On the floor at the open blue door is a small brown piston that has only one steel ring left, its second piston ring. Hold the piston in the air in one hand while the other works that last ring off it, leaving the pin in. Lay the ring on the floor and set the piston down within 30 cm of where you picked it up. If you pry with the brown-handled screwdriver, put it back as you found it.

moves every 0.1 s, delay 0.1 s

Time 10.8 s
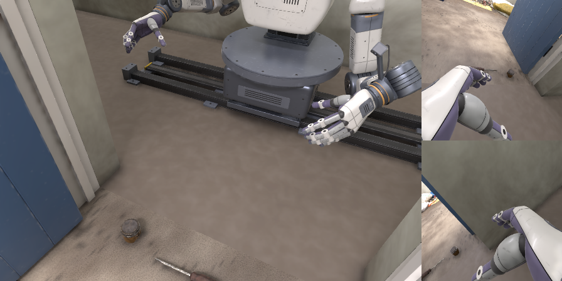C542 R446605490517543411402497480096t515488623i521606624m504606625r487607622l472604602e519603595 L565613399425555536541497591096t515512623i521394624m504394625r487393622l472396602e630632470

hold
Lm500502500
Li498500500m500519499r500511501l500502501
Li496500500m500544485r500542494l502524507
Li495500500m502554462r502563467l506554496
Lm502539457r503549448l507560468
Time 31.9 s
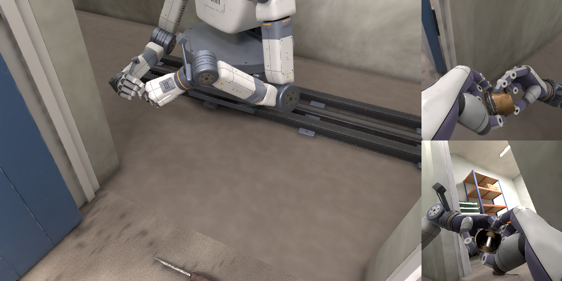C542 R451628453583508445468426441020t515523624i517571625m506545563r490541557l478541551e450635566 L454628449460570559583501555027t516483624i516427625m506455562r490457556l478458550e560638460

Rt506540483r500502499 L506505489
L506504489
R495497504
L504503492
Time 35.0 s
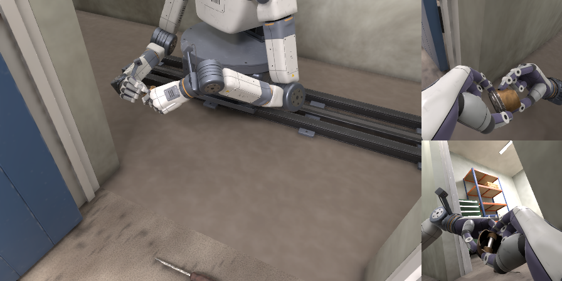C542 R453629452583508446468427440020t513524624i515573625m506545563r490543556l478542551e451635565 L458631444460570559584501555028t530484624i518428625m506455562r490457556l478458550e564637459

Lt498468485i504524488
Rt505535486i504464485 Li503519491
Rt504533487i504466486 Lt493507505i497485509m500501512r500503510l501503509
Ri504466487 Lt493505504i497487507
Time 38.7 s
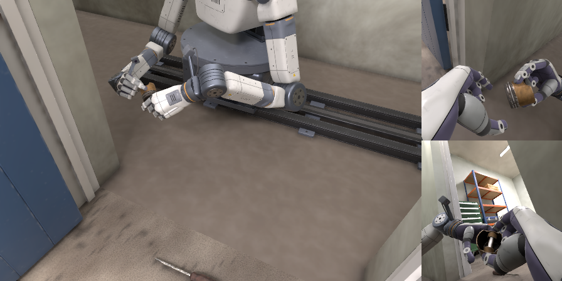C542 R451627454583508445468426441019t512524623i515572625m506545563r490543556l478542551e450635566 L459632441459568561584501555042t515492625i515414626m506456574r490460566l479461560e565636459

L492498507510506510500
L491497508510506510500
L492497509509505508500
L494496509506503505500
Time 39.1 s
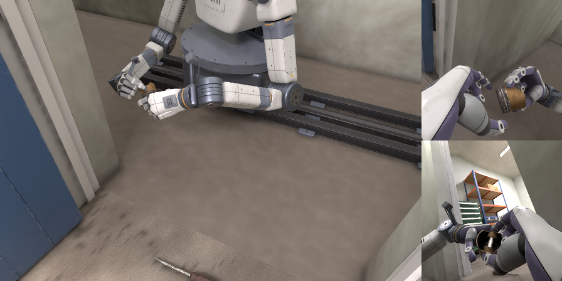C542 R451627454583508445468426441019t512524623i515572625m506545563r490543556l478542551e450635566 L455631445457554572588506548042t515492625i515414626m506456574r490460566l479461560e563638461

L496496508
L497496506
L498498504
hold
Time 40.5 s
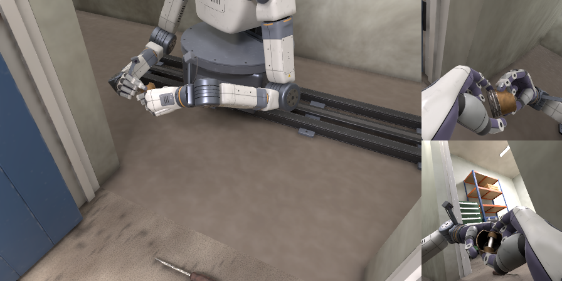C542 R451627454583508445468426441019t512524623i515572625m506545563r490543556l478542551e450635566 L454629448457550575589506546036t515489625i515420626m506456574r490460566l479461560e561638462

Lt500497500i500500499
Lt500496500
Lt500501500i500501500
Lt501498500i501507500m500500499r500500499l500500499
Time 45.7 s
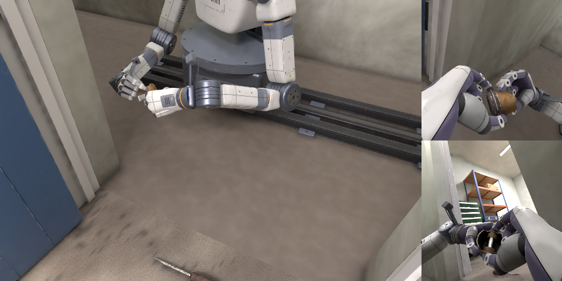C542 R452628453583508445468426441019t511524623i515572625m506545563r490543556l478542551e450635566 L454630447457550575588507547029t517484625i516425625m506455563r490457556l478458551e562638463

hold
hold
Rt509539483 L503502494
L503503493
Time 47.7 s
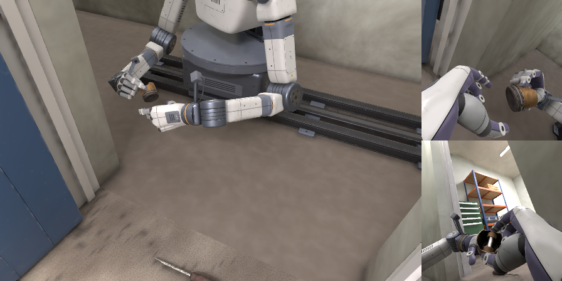C542 R451627454583508445468426441019t513524623i515572625m506545563r490543556l478542551e450635566 L458634439457538582589500546050t515498625i515409626m506457573r490460564l478460556e563637460

L500503497518501501500r500500502
L500503498517501500500r500500501l500500501
L500503499518501500500
L500503499518501501500
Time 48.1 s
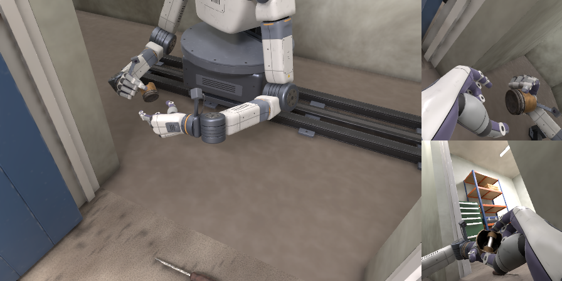C542 R451627454583508445468426441019t513524623i515572625m506545563r490543556l478542551e450635566 L458635439458515590589489543050t515497625i515409626m506457574r490460566l479461559e560638461

L500503498518501501500
L500503498518501500500
L500503499518501500500
L500503499518501501500
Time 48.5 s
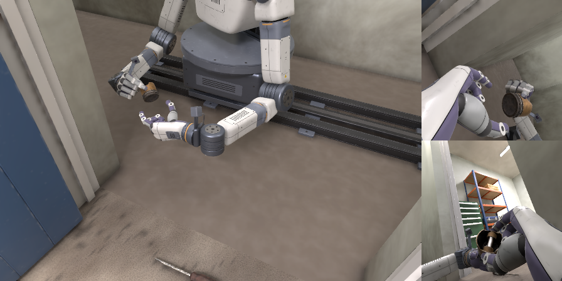C542 R451627454583508445468426441019t513524623i515572625m506545563r490543556l478542551e450635566 L458635438460490591590479538050t515497625i515409626m506457574r490460566l479461559e557639463

L500503500517501501500
L500503500517501500500
L500502500516501500500
L500502500515501500500e499500501
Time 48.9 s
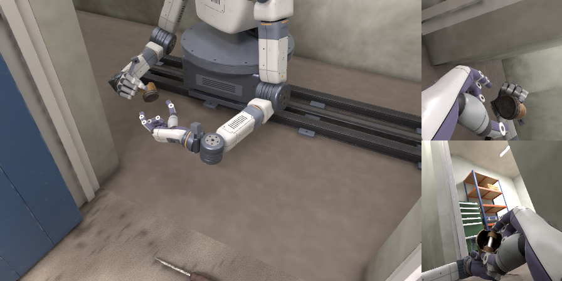C542 R451627454583508445468426441019t513524623i515572625m506545563r490543556l478542551e450635566 L458635438461468586591472531050t515497625i515409626m506457574r490460566l479461559e554640465

L500502500513501501500
L501502499510501500500e502499499
L500501500508500500500
L500501500505500500500
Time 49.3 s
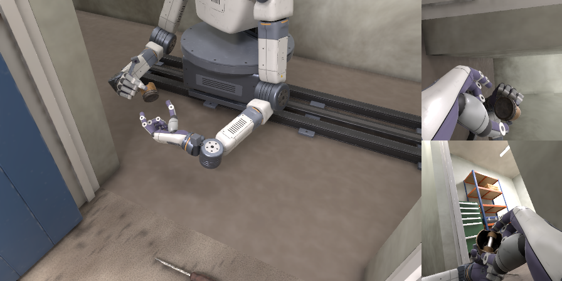C542 R451627454583508445468426441019t513524623i515572625m506545563r490543556l478542551e450635566 L458635437462453580591468524050t515497625i515409626m506457574r490460566l479461559e554640466

hold
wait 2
Li500499500m500500501
Lt500503500i501495500m499499512r500501505l500500501
Lt500509500i503490500m498488533r499499524l501502514
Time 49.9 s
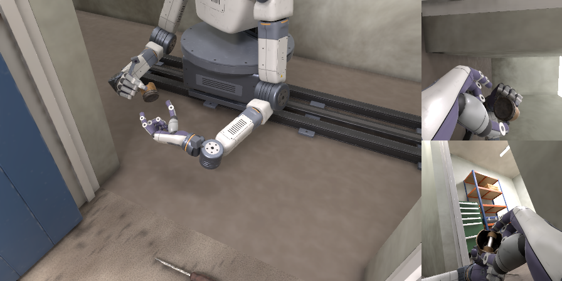C542 R451627454583508445468426441019t513524623i515572625m506545563r490543556l478542551e450635566 L458635437462451578592467523050t515497625i515409626m506457574r490460566l479461559e553640466

Lt500512499i505488499m498458546r496474549l499490538
Lt500511498i504491498m499446536r497439548l494458546
Lm500457516r498440527l492436526
Lm500474502r501466505l495450504
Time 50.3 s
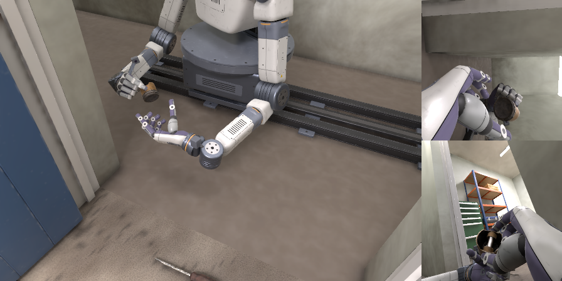C542 R451627454583508445468426441019t513524623i515572625m506545563r490543556l478542551e450635566 L458635437462451578592467523087t515509624i520396625m504420623r487434618l477449600e553640466

Li501497499r501485498l499477494
Lr500492499l500491496
hold
hold
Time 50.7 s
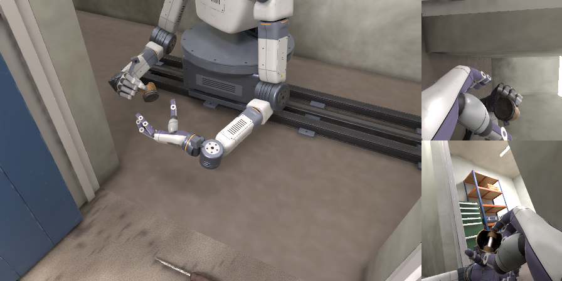C542 R451627454583508445468426441019t513524623i515572625m506545563r490543556l478542551e450635566 L458635437462451578592467523096t515512623i521397625m504394625r488395622l472399604e553640466

Rt506539483
hold
hold
hold
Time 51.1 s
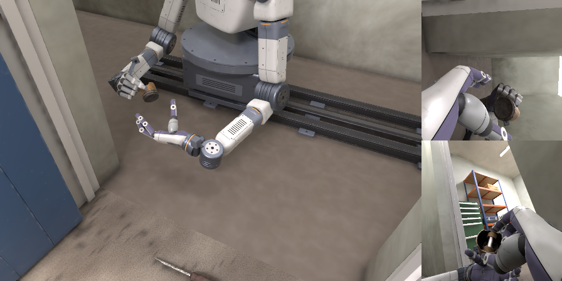C542 R451627454583508445468426441019t513524623i515572625m506545563r490543556l478542551e450635566 L458635437462451578592467523096t515512623i521397625m504394625r487393622l472396602e553640466

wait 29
Rt505539483
hold
hold
hold
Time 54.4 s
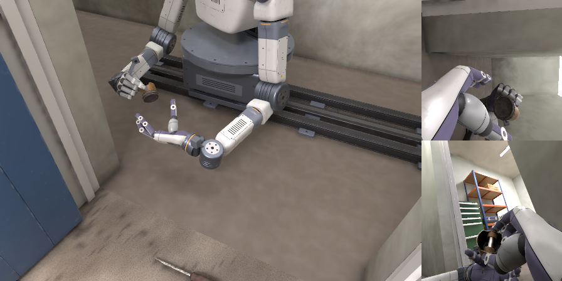C542 R451627454583508445468426441019t510524623i516572625m506545563r490543556l478542551e450635566 L458635437462451578592467523096t515512623i521397625m504394625r487393622l472396602e553640466

hold
hold
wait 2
L499498502499500500500t500489502i500504501m500506500r500506500l500504502
L498496504498500499500t500483502i500511501m500512500r500512500l501509505
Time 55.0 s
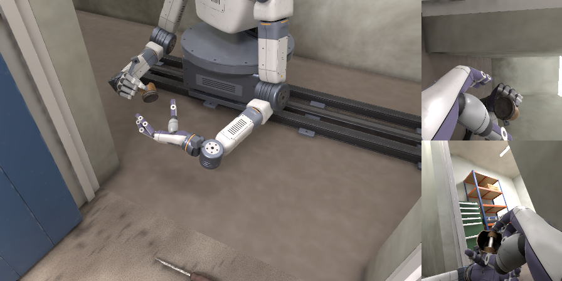C542 R451627454583508445468426441019t510524623i516572625m506545563r490543556l478542551e450635566 L458635437462451578592467523096t515512623i521397625m504394625r487393622l472396602e553640466

Rt509539483 L498494507498499499500t500486501i500509500m500512500
L497493508497499499500t500496500i500507499m500511500r500510499
L496492509496499498500t500498500i500500499m500505500r500504500l500503501
L496492509496499498500i500502500m500503500r500504500l500504502
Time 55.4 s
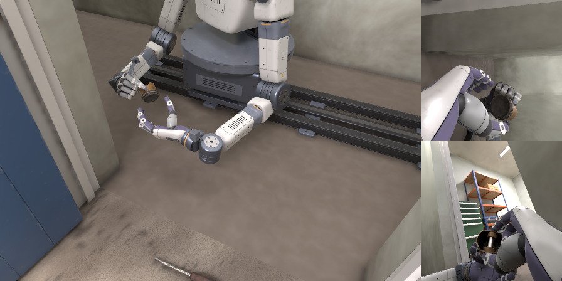C542 R451628454583508445468426441019t511524623i516572625m506545563r490543556l478542551e450635566 L457633440461454580591467525073t515497625i521409626m504409625r487408622l473405607e555640468

L496493509497499498500t500494500i500501500m500499500
L496493509497499499500t500499500i500502500m500501500
L495493509t500496500m500502500
L496494509t500502500m500501500
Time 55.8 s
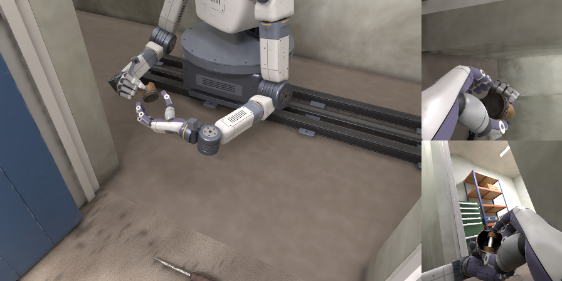C542 R451627454583508445468426441019t511524623i516572625m506545563r490543556l478542551e450635566 L455630444459459581590466528069t515494625i521410626m504410625r487410622l473408608e557640469

L496496508500500499500e504500500
L497496507e506499497
L497497505e507498495
L498498504e506498495
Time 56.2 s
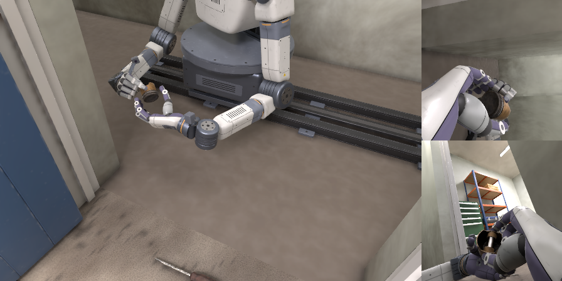C542 R451627454583508445468426441019t511524623i516572625m506545563r490543556l478542551e450635566 L453628447458460582589465528070t515495625i521410626m504411625r487410622l473408608e558640470

Le504499496
hold
L500500500
hold
Rt509539483
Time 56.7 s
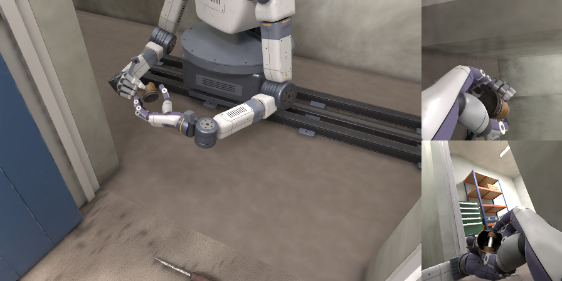C542 R451627454583508445468426441019t511524623i516572625m506545563r490543556l478542551e450635566 L453628448458460582589465528070t515495625i521410626m504411625r487410622l473408608e560640468

Lt500497500i500504500m500505500r500505500l500507501
L500500500499500500500
Lt500497500i500504500m500505500r500505500l500506500
Lt500497500i500504500m500505500r500505500l500504500
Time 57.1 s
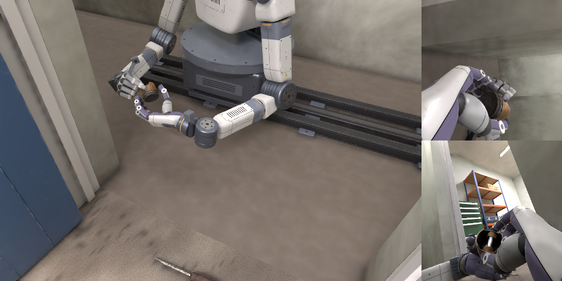C542 R451627454583508445468426441019t514524624i515572625m506545563r490543556l478542551e450635566 L453628448458460582589465529063t515493625i521414626m504415625r487414622l473415609e560640468

Lt500497500i500504500m500505500r500505500l500505500
Lt500497500i500504500m500505500r500505500l500505500
Lt500496500i500504500m500505500r500505500l500505500
Li500505500m500505500r500505500l500505500
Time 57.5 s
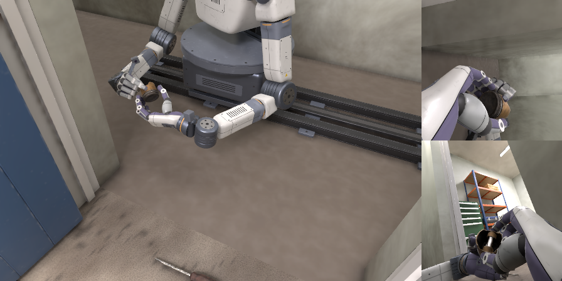C542 R451628454583508445468426441019t514524624i515572625m506545563r490543556l478542551e450635566 L453628448458460582589465529055t515490625i521419626m504421625r488420622l473421609e560640468

Lt500496500i500505500m500505500r500505500l500505500
Lt500496500i500505500m500500499r500505500l500505500
L500500500t500495500i500506500m500499500r500505500l500505500
Rt504540482 Lt500500499i500506500r500505500l500505500
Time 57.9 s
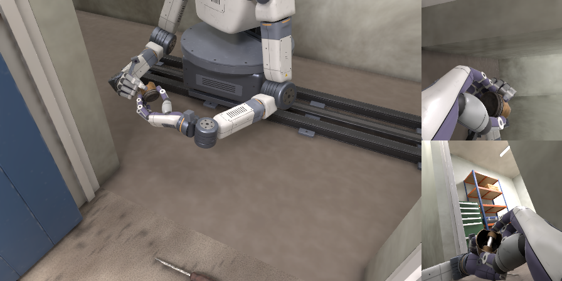C542 R451627454583508445468426441019t515524624i515572625m506545563r490543556l478542551e450635566 L453628448458460582589465529046t515485625i521425626m504423625r488427622l472428609e560640468

Lt500501500i500503500r500505500l500505500
Lt500491499i500504499m500502499r500502500l500498500
L500500500t501481497i500508498m500505499r500502499
Lt501476495i500512497m500506498r500502499
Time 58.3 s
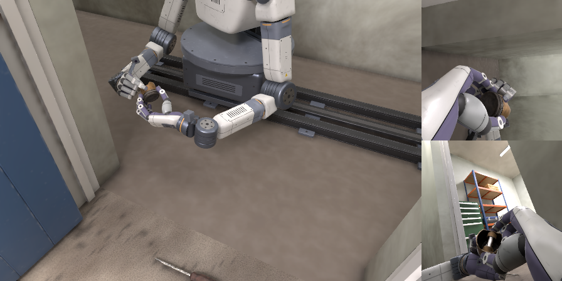C542 R451627454583508445468426441019t514524623i515572625m506545563r490543556l478542551e450635566 L453628448458460582589465529044t515484624i521428626m504423625r487430622l472430609e560640468

Lt501479496r500505499
Lt501478496i499514497m500508499l500502500
Lm500508499r501505499
L500500500501500501500t501474493i499516496m500509498r501505499
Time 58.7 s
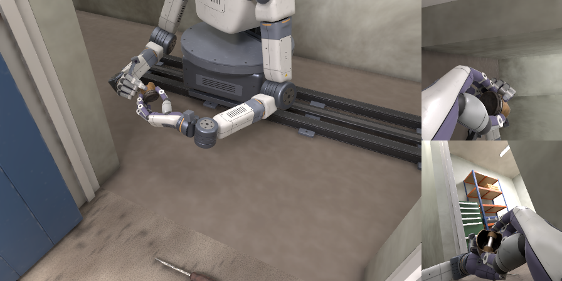C542 R451628454583508445468426441019t513524623i515572625m506545563r490543556l478542551e450635566 L453628448458460582589465529041t516482624i521428625m504424625r487430622l472429609e559640468

L501501500504498502500t503460486i499523493m501512496r501507498
L501502500508497502500t504456483i499524492m501513496r501508498e503500508
Lt503456483i499526492m501515496l500501500
L501501499503499501500i499526491
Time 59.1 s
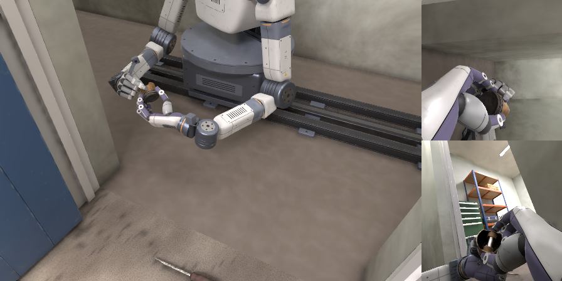C542 R451628454583508445468426441019t513524623i515572625m506545563r490543556l478542551e450635566 L453628448457454578589466529039t516481624i522429625m504424625r487431622l472430609e559640470

Rt505539483
hold
hold
L502502497
L503503494
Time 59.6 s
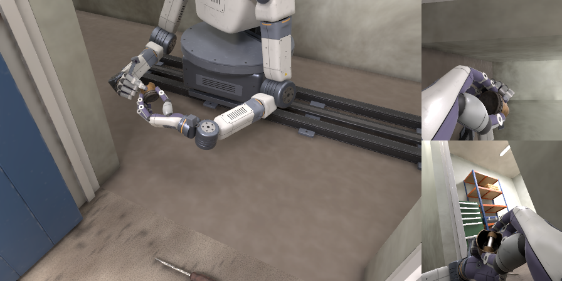C542 R451628454583508445468426441019t513524623i515572625m506545563r490543556l478542551e450635566 L453628448457453577590466529039t516481624i523429625m504424625r487431622l472431609e560640471

L504504492
L504505491
L504504491
Lr501509497
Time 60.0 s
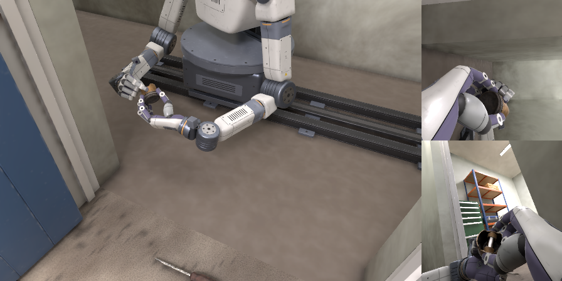C542 R452628453583508445468426441019t511524623i515572625m506545563r490543556l478542551e450635566 L454629447458452577590466528039t516481624i523430625m504424626r487430622l472431609e560640470

hold
hold
L504505492
L505506489
Lt504456482i497523492m500514496r501507498
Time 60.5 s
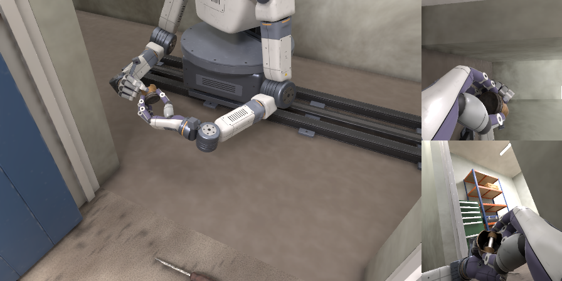C542 R452628453583508445468426440019t511524623i515572625m506545563r490543556l478542551e450635566 L454629446458452577590467528038t516480624i523431625m504424626r487430622l472431609e560640470

hold
hold
L505506490
L505506489
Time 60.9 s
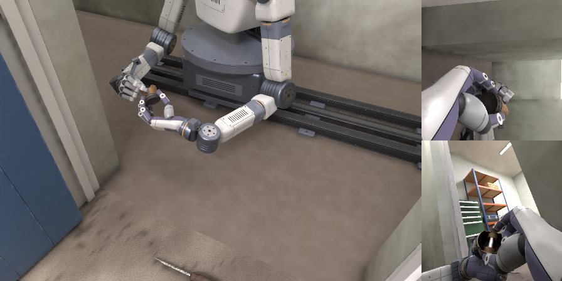C542 R452629453583508446468426440019t510524623i514572625m506545563r490543556l478542551e450635565 L454629446458452577590467528037t516480624i523431625m503424626r486429622l472431609e559640469

L505507490
Lt497478489i499513496m501514496l500507500
Lt499486494i499516495r501503500
Lt499486493i499518493m500508498l501506500
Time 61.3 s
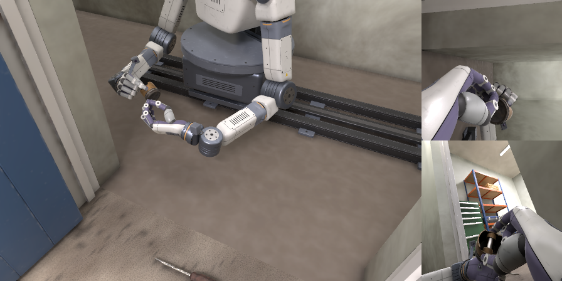C542 R451627454583508445468426441020t513522624i516570625m506545563r490543556l478542551e449635566 L456631443457452577590466529000t521450615i521442622m504435623r487436620l472432609e560640468

Lt500483491i499521492m500505500r500502500l501505500
Lt495513508i500500502m499497505r499502501l500505500
R500500500 L500500500m500497505l500505500
Lt496509506i503504501m500500503r500503501l500505500
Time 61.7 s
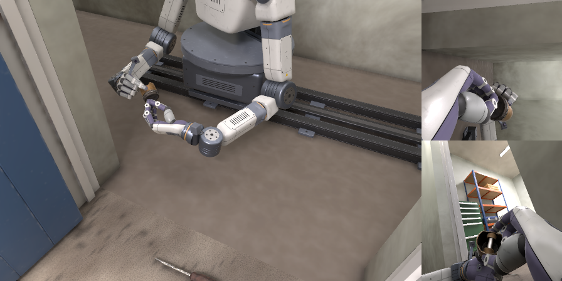C542 R451627454583508445468426441020t511522623i516570625m506545563r490543556l478542551e450635566 L456631443457453577590466529000t519451619i518442625m504445622r488439621l473441609e560640468

Lt498504502i501502500m500499500r500501500l500501500
L500500500501501498500t499517501i500485500m500486500r500489500l499485500
L500500500502503495500t500529500i500472500m500476500r500475500l501476501
L500500500504505491500t500533499i500472500m500472500r500471500l499471500
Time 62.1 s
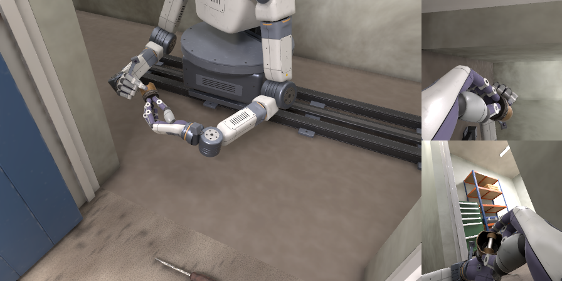C542 R451628454583508445468426441020t511522623i516570625m506545563r490543556l478542551e450635566 L456631443457453577589465528009t515464625i521441626m504439625r487438621l472441610e560640468

L500500499505506489500t500522499i500480499m500479500l501480499
L500501499506507487500l501490498
L500501499506508486500l501494498
L501501499507508485500i500498500
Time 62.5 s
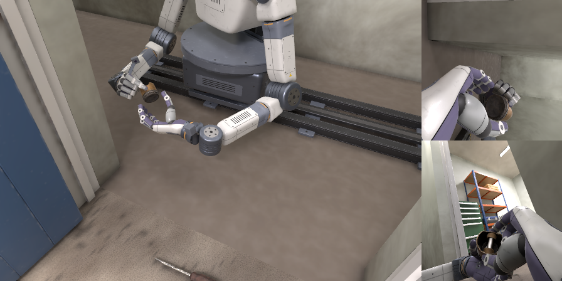C542 R451627454583508445468426441020t511522623i516570625m506545563r490543556l478542551e450635566 L456631443457454577585451518070t515496624i521411625m504410626r487410621l472411609e563638462

L501501499507508485500
L500501499507508485500
L500500499506509485500
L500501499506509485500
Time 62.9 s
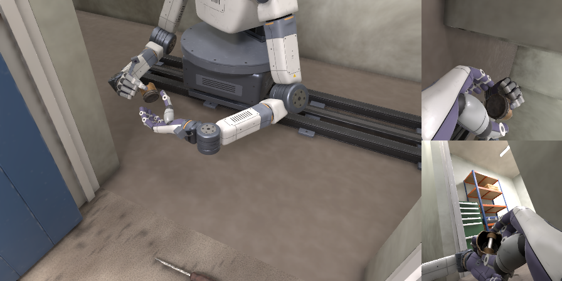C542 R451627454583508445468426441020t511522623i516570625m506545563r490543556l478542551e450635566 L456632442456455578574433503073t515497624i521409625m504409625r487409621l472407608e565634453

L500501499506508486500
L500501499507508486500
L500500499507508486500
L500500499506508485500
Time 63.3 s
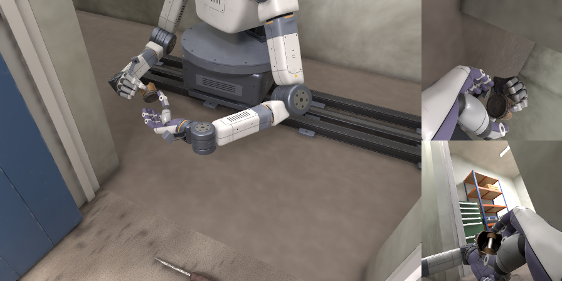C542 R451627454583508445468426441020t511522623i516570625m506545563r490543556l478542551e450635566 L456632442456457579558419488073t515497624i521409625m504409625r487409621l472407608e564630444

L500501499506508485500
L500500499506509485500
L500501499507509486500
L500500499507508486500
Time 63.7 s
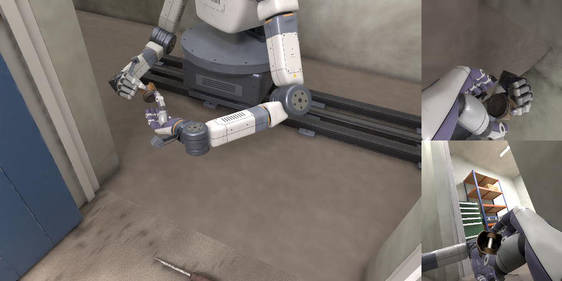C542 R451628454583508445468426441020t511522623i516570625m506545563r490543556l478542551e450635566 L456633442456458580537411474073t515497624i521409625m504409625r487409621l472407608e560626436

L500501499506508486500
L500501499506508486500
L500501499506508486500
L500500500505507488500
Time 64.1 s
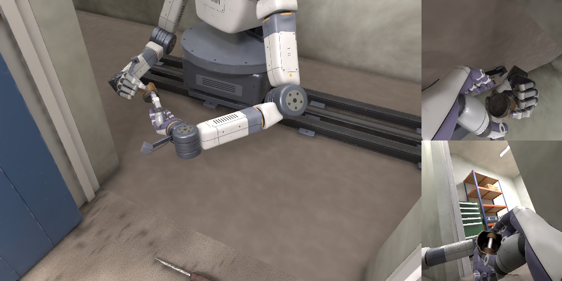C542 R451627454583508445468426441020t511522623i516570625m506545563r490543556l478542551e450635566 L456633441457459581515409462073t515497624i521409625m504409625r487409621l472407608e555623431

L500500500504506490500
L500501500503504492500
L500500500503503494500
L500500500
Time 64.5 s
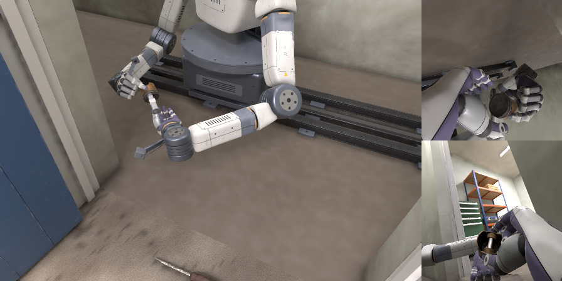C542 R451628454583508445468426441020t511522623i516570625m506545563r490543556l478542551e450635566 L456633441458460582498411455073t515497624i521409625m504409625r487409621l472407608e550621428

hold
hold
Lt500497500i500501500r500503500l500503501
Rt509541483 L498499502t501489500i500505500m500503499
L497498504499499501500t500497500i500501500m500501500
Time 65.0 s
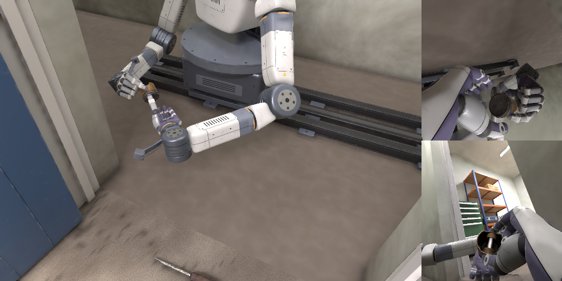C542 R451627454583508445468426441020t511522623i516570625m506545563r490543556l478542551e450635566 L456633441458460582495411454071t515496624i521410625m504409625r487411621l472409609e549621428

L497498506498499502500i500502500m500503500
L497498505498498502500
L497498505499498502500t500502500i500501500
L497498505
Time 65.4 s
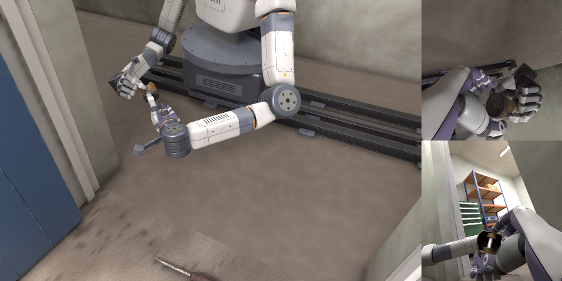C542 R451627454583508445468426441020t512522623i516570625m506545563r490543556l478542551e450635566 L455632443457461582498410456066t515493624i521412625m504412625r487412621l472410609e550622428

L497499505499499501500
L497498505
L498498505
L498498505
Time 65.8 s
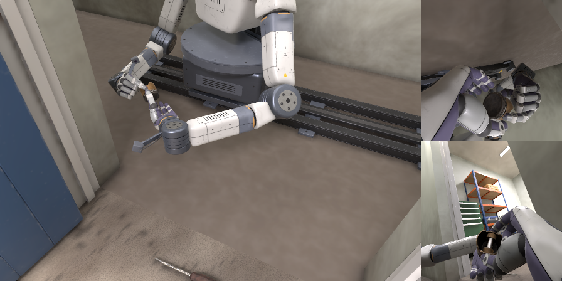C542 R451627454583508445468426441020t512522623i516570625m506545563r490543556l478542551e450635566 L454631445457461582499410457066t515494624i521413625m504413625r487412621l472410609e550622429

L498498505
L498497505
L498498504
L499499503
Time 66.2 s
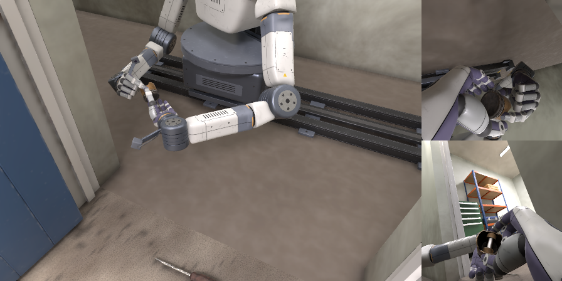C542 R451627454583508445468426441020t512522623i516570625m506545563r490543556l478542551e450635566 L453630447457461582499410457066t515494624i521413625m504413625r487412621l472410609e550623430

Rt506541483
hold
hold
L500500499500499501500t500494500i500505500m500505500r500505500l500505500
